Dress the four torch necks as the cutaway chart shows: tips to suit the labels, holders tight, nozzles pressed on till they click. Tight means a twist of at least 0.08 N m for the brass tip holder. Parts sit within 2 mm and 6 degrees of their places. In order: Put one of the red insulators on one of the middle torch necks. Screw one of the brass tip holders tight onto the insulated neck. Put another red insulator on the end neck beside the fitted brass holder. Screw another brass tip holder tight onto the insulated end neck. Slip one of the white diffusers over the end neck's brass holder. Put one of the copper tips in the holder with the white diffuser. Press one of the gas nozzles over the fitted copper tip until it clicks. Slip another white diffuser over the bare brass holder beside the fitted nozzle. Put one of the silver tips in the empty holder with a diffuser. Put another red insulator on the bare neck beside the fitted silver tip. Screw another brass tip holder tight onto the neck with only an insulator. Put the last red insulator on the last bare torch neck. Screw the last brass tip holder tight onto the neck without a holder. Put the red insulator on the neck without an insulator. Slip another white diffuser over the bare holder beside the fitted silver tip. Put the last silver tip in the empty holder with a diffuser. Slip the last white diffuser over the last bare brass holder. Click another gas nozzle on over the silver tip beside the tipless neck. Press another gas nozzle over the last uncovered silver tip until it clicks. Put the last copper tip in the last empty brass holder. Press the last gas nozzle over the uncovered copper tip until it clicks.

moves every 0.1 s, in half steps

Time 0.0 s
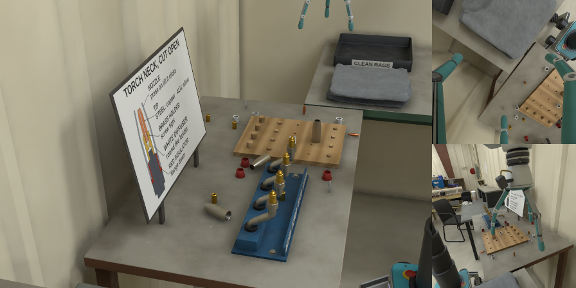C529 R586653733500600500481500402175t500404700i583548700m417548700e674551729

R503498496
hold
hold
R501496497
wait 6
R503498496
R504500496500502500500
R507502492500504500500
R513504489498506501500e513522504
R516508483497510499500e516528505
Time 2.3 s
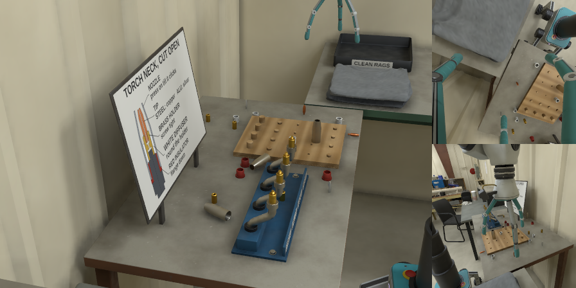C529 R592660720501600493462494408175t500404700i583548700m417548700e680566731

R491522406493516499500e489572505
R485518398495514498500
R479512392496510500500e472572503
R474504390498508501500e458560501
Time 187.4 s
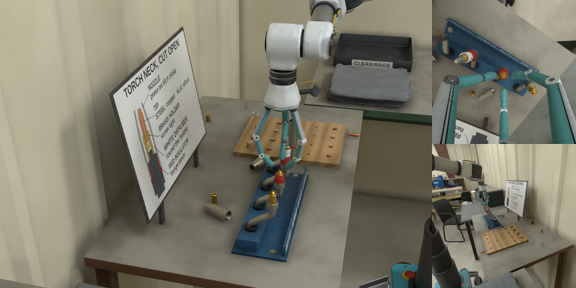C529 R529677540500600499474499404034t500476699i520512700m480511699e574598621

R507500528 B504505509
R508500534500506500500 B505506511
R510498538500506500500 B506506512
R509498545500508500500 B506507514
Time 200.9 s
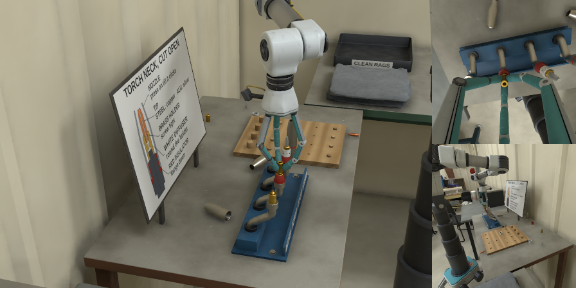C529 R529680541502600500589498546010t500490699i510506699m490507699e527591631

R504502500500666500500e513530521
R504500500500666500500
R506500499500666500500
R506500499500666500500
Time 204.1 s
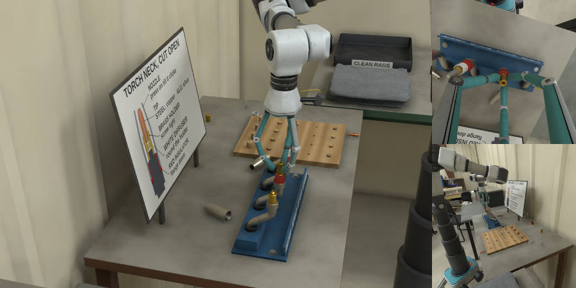C529 R529680541499600500459500409020t500484699i514508699m486508699e532607632

R504496498502338499500
R504498498502338499500e487458502
R504498498502338499500
R502498499500338500500
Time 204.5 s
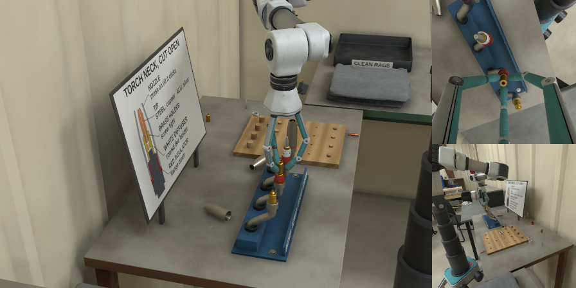C529 R529680541500600500544500410020t500484699i514508699m485508699e530601631

R502498499500338500500
R502498499500340500500
R504496498500340500500
R504498498502338499500e490464498
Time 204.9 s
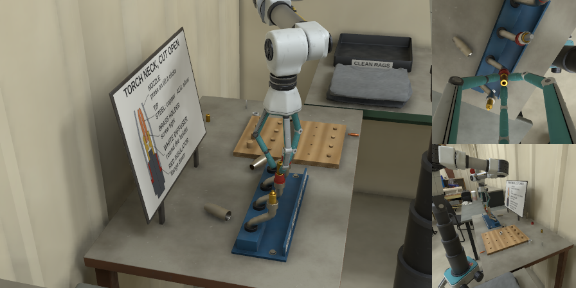C529 R529680541500600500597500476020t500484699i514508699m485508699e529596631

R504498498500338500500
R502498499500338500500
R502498499500338500500
R502496499500338500500t500502500i498499500m502499500
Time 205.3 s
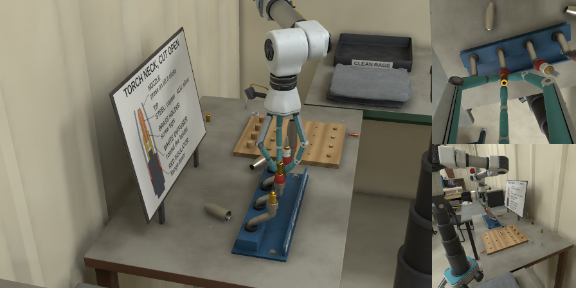C529 R529680541500600500581500559020t500484699i514508699m485508699e527591630

R504498498500338500500t500504500i496498500m504498500e494464496
R502498499500346500500t500504500m504498500
R502498499500386500500t500504500i500500501m504498500
Rt500505500i501500500m504497500
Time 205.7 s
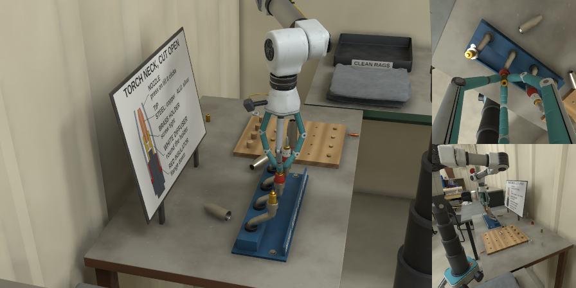C529 R529680541500600500512500599013t500488699i512507700m489506700e526586629

Rt500502499i496497498m503498498
Rt500505497i491494496m509496496
Rt500509496i487492495m513494494
Rt500507498i491495497m510496496
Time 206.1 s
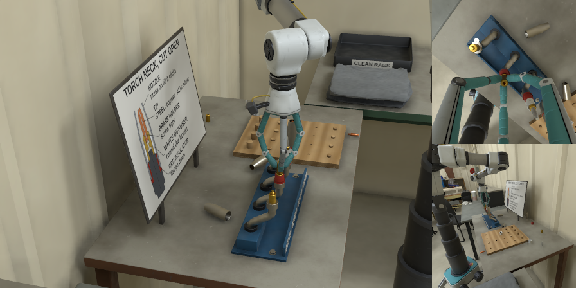C529 R529680541500600500500500600010t500489698i510506699m490505699e526585629

R504498498500508500500
R504498498500548500500t500506498
R502498499500598500500
R502498499500636500500
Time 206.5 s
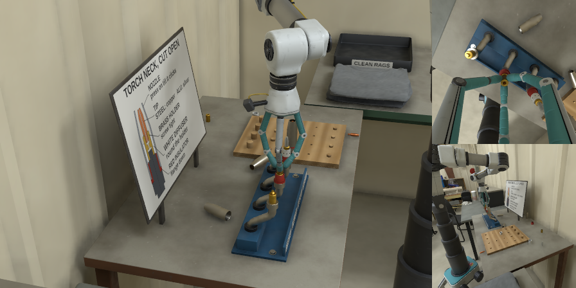C529 R529680540500600500529500596010t500489699i511506699m490506699e526587630

R502498499501654502500
R502498499501662502500t500507497i489496496m510494496e507528510
R504498498501664502500t500508497i487495495m511493495
R504498498500666500500t500509497i486494495m513492495
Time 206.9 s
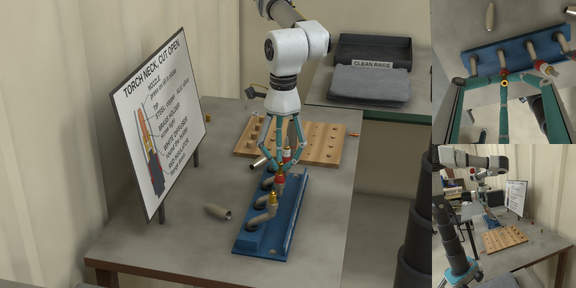C529 R529680541499600500592500540010t500489698i511506699m490505699e527591630

R504498498500664500500
R504498498500664500500
R504500498500664500500
R504500498500666500500e511530508
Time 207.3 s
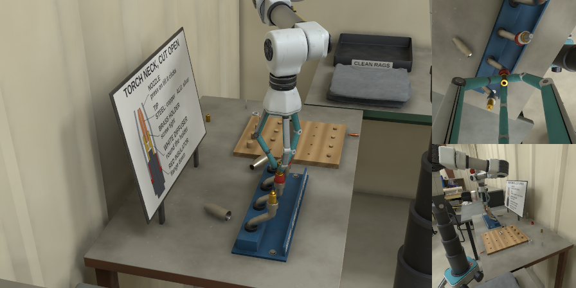C529 R529680541500600500593500464010t500489699i511506699m491505699e529597631

R504498498500666500500
R504498498500666500500
R504498498500666500500
R504500498501666502500
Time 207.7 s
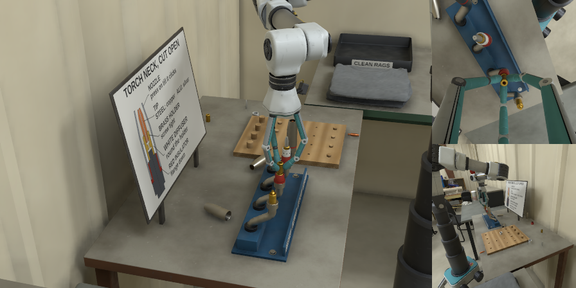C529 R529680541500600500519500402009t500489699i510506699m490504699e530602632

R505500497501666502500
R505500497501664502500e514536502
R504498498500664500500
R503498496500664500500
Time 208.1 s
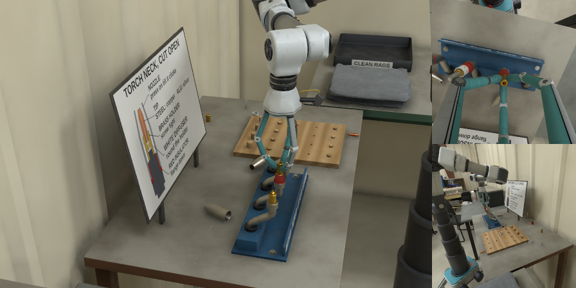C529 R529680541500600500436500423009t500489699i510506699m490504699e533608632

R503500496500666500500
R503500496501666502500e518540504
R503500496501666502500
R503498496501666502500
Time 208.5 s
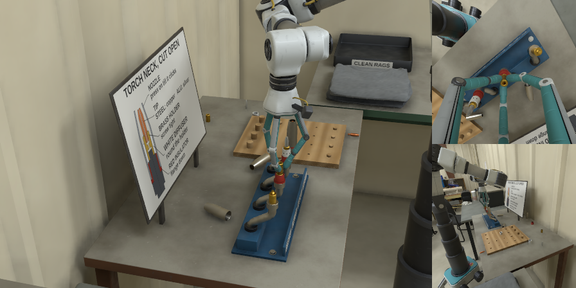C529 R529680541500600501400500491009t500489698i510506699m490504699e535615631

R503498496501658502500t500507498i491496497m510495496
R504500498499624503500t500502499i497499499m504498499
Rt500499500i501500500m499500500
R502498499500494500500t500498500i501500500m499500500e498492510
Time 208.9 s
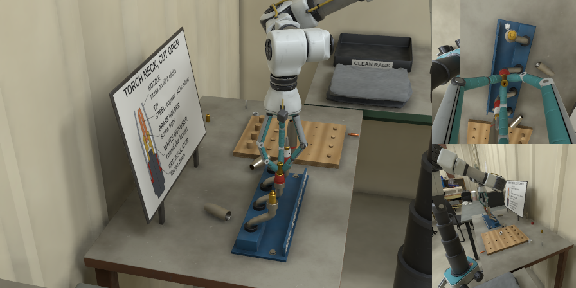C529 R529680541500600500420500560013t500488699i512507699m488506699e538621630

R502498499500422500500t500498500i501501500m499500500e487470511
R502498499500370500500t500498500i501501500m499500500
R502498499500346500500t500498500m499501500
R502498499500338500500t500499500
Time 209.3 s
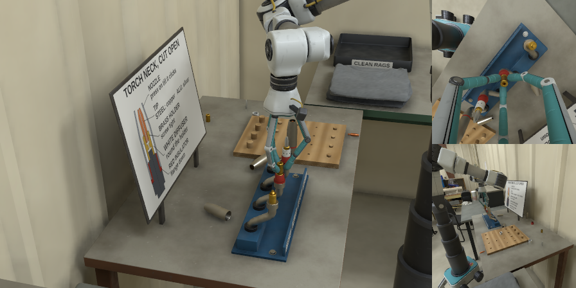C529 R529680541499600500400499500016t500486699i513508699m487506700e536616631

R502498499502336499500
R504498498502336499500i501500500m499501500e481454507
R502498499502336499500t500499501m499502500
R502498499499336498500t500498501i501501500
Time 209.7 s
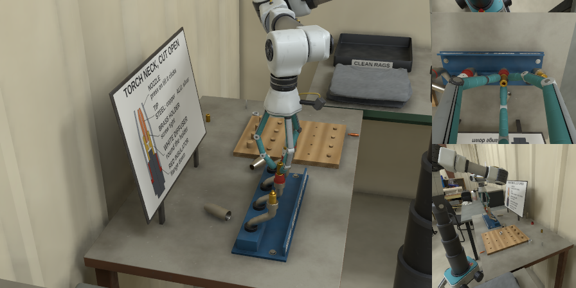C529 R529680541499600501429500430018t500485699i513508699m486507700e533610631

R502498499499336498500
R502498499499334498500
R503498496500334500500e487460502
R504498498500334500500
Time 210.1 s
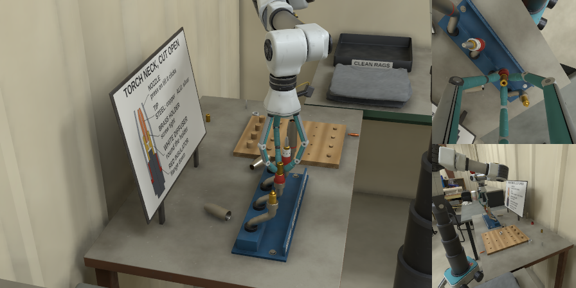C529 R529680541500600500521500402020t500484700i514508699m486508700e531604632

R504498498500334500500
R504498498500336500500
R502496499500336500500e489460501
R504498498500336500500
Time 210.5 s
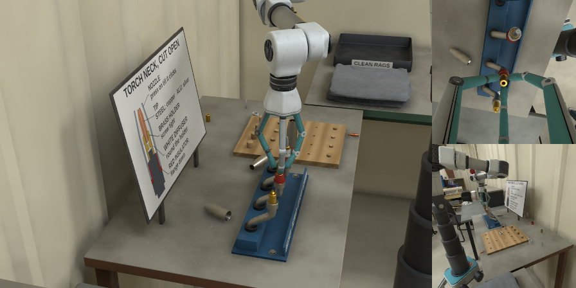C529 R529680541500600500589500455020t500484700i514508699m486508700e529598631

R502496499500334500500
R502498499500334500500
R502498499500334500500t500503500i498498500m503499500
R504498498500334500500t500505500i496497500m505498500e493464499
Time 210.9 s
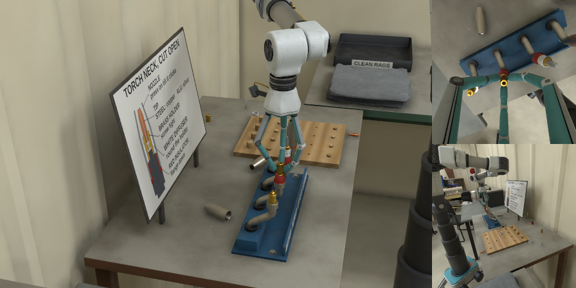C529 R529680541500600500591500542017t500486700i513507699m487507700e528593631

R504498498500344500500t500505500
R504498498500384500500t500505500i496498500m504497500
Rt500502499i498498499m502499499
R502498499t500506498i493494497m507496497
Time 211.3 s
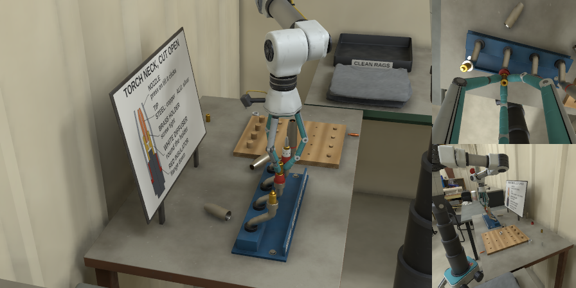C529 R529680541500600500551500586012t500488700i511507700m490506700e527588630

R502498499500490500500t500510496i488491495m512494495
Rt500512496i487490494m514493495
Rt500508497i492492496m509496497
hold
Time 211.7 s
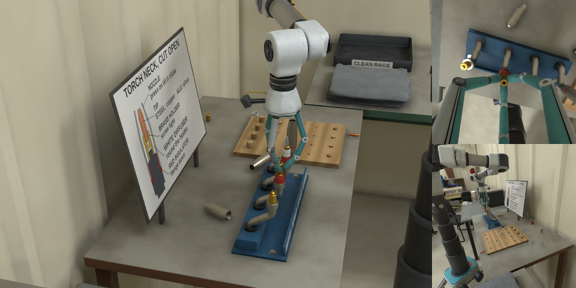C529 R529680541500600500549500587010t500489699i510507699m490505699e527588630

R502496499501508502500
R501498497501550502500
R501498497501598502500
R502498499500636500500
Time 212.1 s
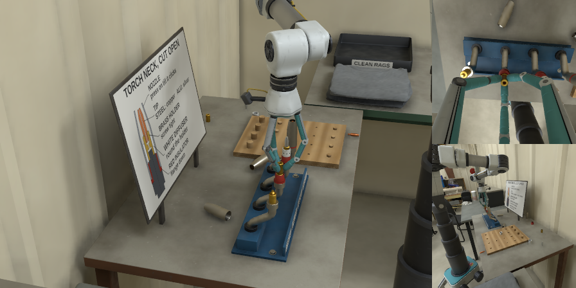C529 R529680540500600500573500569010t500489699i511506699m491506699e527590630

R502498499500654500500e509528513
R502498499500662500500t500508497i489492495m510494496
R502498499501664502500t500509497i487492495m511492495
R504498498501666502500t500511496i486492494m512491494
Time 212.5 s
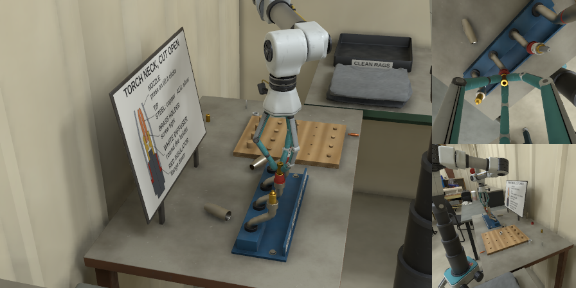C529 R529680540500600500599500489010t500489699i511505699m492507699e528594631

R504498498501664502500
R504498498500664500500i485493494m511490495e511532508
R504498500500666500500
R504498500500666500500
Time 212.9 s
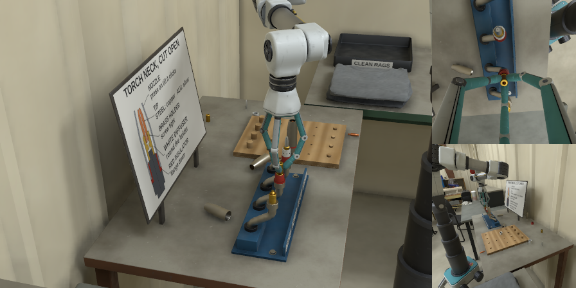C529 R529680541500600500554500416010t500489699i511505699m492506699e530600631

R504498498501666502500
R504498498501664502500
R504498498501664502500e513534504
R504498498500666500500
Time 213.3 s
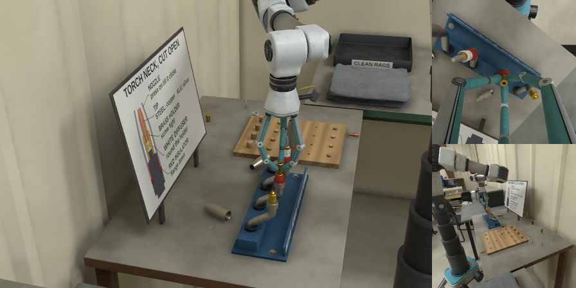C529 R529680541500600501468501405010t500489699i510505699m491507699e532606632

R504498498498666501500i486494495m511489495
R504498498498666501500
R504498498501666502500e518540500
R504498498500666500500
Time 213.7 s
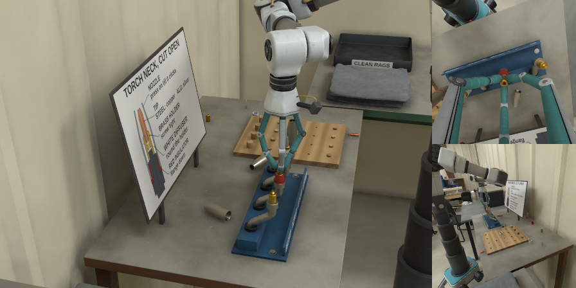C529 R529680541500600500406500466010t500489699i509506699m490506700e534612632

R504498498500666500500
R504498498501664502500e521540501
R504498498501658502500t500508498i491495497m510492496
R504498498501622502500t500502500i497498499m503497499
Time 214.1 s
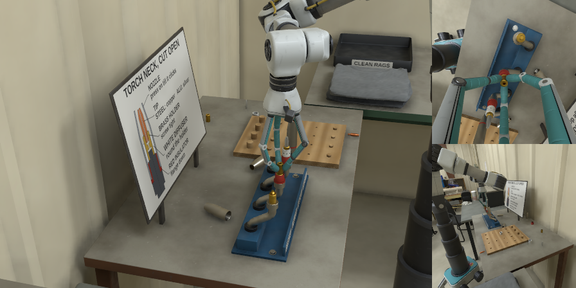C529 R529680541500600500413500550010t500489699i510506699m490507700e537619631

Rt500499500i500501500m499500500
R504498498500494500500t500499500i501501500m499500500
R502498499500422500500t500498500m498500500
R502498499500372500500t500497500i501501500m498501500
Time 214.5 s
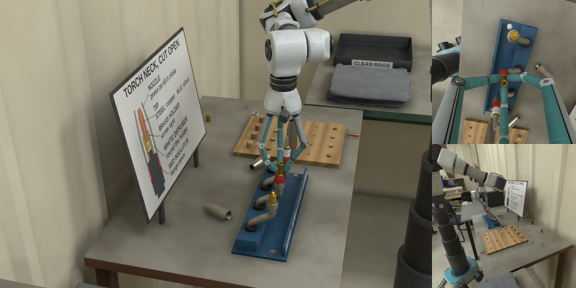C529 R529680541500600500412500547015t500487699i512507699m488507700e538620630

R502498499500348500500i502501499e479454513
R504498498500338500500m498501500
R501498497500336500500t500499500i501501500
R502498499502336499500i501500501m499500499
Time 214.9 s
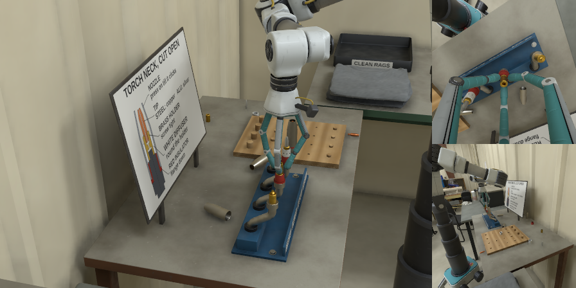C529 R529680540499600500407499463019t500484699i513508699m486508700e535614631

R502498499502336499500t500499500i501500501e483454506
R502498499502336499500
R502498499501334497500
R504498498499334498500
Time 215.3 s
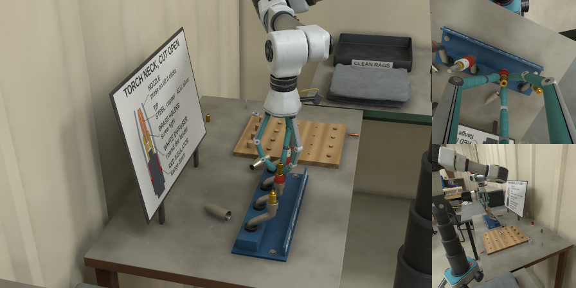C529 R529680541500600501470501405020t500484699i514508700m486508699e532607631

R502498499499334498500
R504498498500336500500e487460502
R504498498500336500500
R504496498500334500500
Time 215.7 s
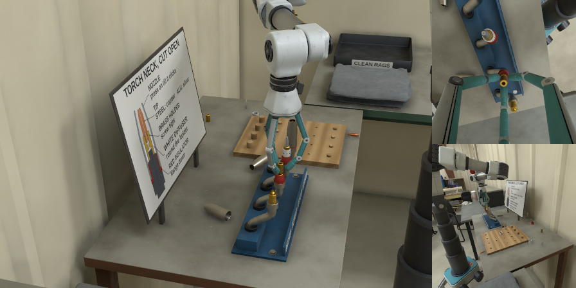C529 R529680540500600500556500417020t500484699i514508700m486508699e530601631

R502498499500334500500
R502498499500334500500
R502498499500336500500e491462500
R504498498500336500500
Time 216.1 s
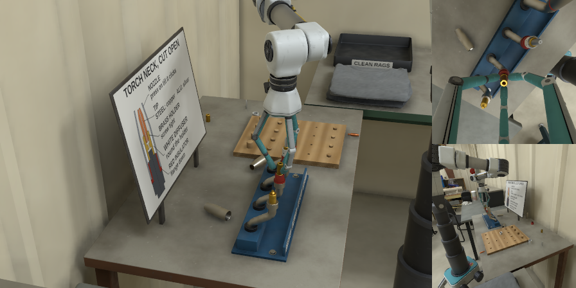C529 R529680541500600500600500491020t500484699i514508700m486508699e528596631

R504498498500334500500t500502500i497499500m502499500
R504498498500334500500t500504500i495497500m504498500
R502498499500342500500t500504500m504498500
R502498499500384500500t500504500i499499500m504498500
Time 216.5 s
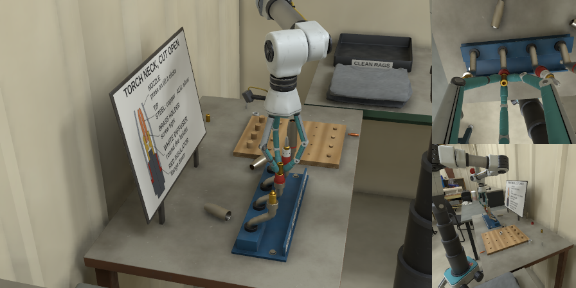C529 R529680541500600500571500571013t500487700i511507700m489506699e527590630

Rt500499500m504498500
Rt500501500i498498499m501499500
R504498498500490500500t500505498i492495497m506497497
Rt500509497i488492495m510495495
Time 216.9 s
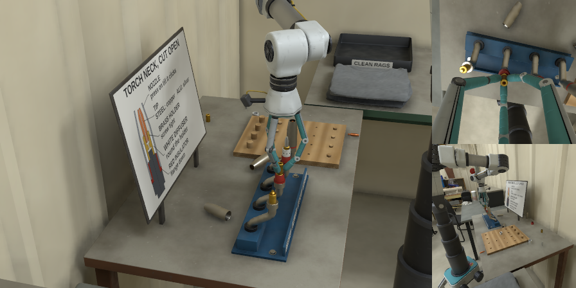C529 R529680541500600500555500583011t500488699i510507700m490505699e527589630

Rm510495496
hold
R501496497500508500500
R501496497500550500500i488493495m510495496
R501496497501598502500t500508497e504512507
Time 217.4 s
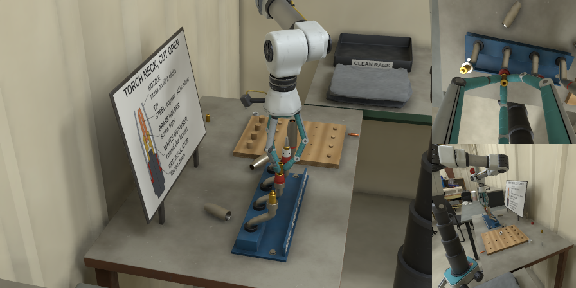C529 R529680541500600500560500580010t500488699i510507700m490505699e527589630

R502498499501636502500m511495496
R502498499501654502500i487492495m511494496
R504498498500662500500t500509497i485492494m512492495
R502498499500664500500t500510497i484491494
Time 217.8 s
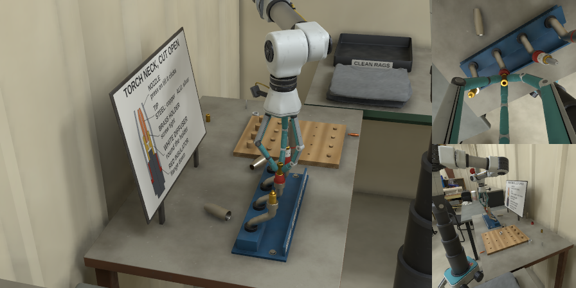C529 R529681541500600500599500516010t500489699i510506700m491506699e528594631

R502498499500666500500i484492494
R504498498500666500500e511530508
R504498498501666502500
R504498498501664502500
